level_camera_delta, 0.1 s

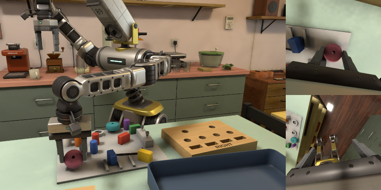R -422 85 1068, 0 100 0, -83 0 56, 110. L -199 361 613, -1 100 7, -98 0 -21, 53. Base. Camera 408, 0 27 96, 100 -1 0

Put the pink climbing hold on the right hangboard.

R500500500 L501469501500502500490
